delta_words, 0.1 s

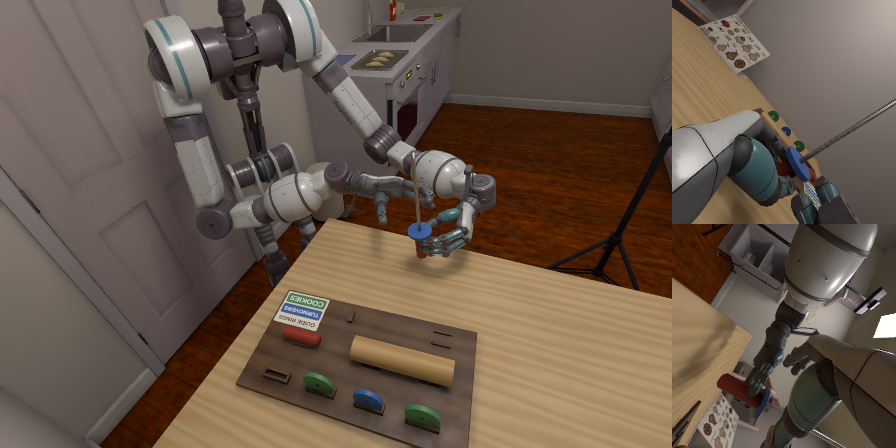R 125 612 765, 30 2 -95, 95 -12 29, 117, tips 21 -13 152, 33 127 154, 9 121 155. L 161 656 698, -97 15 -20, -20 -1 98, 23, tips 22 -36 153, 30 -79 155, 6 -80 155. Base. Camera 773, -7 64 77, 99 11 0

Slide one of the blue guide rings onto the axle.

R right 0 open 2t500500500i501502500m500508499 L right 0 close 15t505463485i499523491m500513495 B500500500
